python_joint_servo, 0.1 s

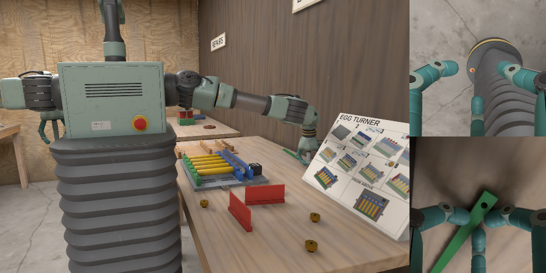R joints 132 109 -135 63 -128 87 31, 183 -795 -3, 6 -12 -99, 11 99 -11, 18, tips 0 -19 133, 13 9 131, -13 9 131. L joints 88 68 -80 135 -125 119 -12, 340 301 164, 0 0 -100, 78 -63 0, 54, tips 0 35 147, 31 -18 147, -31 -18 147. Torso joints 409. Base. Camera -808 -94 387, 96 -20 -21, -21 -98 -2
right.servo_j([2.301, 1.910, -2.353, 1.106, -2.235, 1.521, 0.549])
right.gripper.move(0.018)
right.move_thumb(0.000, -0.019, 0.133)
right.move_index(0.013, 0.009, 0.131)
right.move_middle(-0.013, 0.009, 0.131)
left.servo_j([1.536, 1.186, -1.398, 2.355, -2.180, 2.072, -0.211])
left.gripper.move(0.054)
left.move_thumb(0.000, 0.035, 0.147)
left.move_index(0.031, -0.018, 0.147)
left.move_middle(-0.031, -0.018, 0.147)
torso.move(0.409)
base.move(0.000, 0.000, 0.000)

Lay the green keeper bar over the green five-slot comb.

right.servo_j([2.217, 1.987, -2.226, 1.189, -2.295, 1.564, 0.529])
right.gripper.move(0.003)
right.move_thumb(0.000, -0.015, 0.131)
right.move_index(0.012, 0.006, 0.130)
right.move_middle(-0.012, 0.006, 0.130)
left.move_index(0.030, -0.018, 0.146)
left.move_middle(-0.030, -0.018, 0.147)
base.move(0.000, 0.000, 0.001)
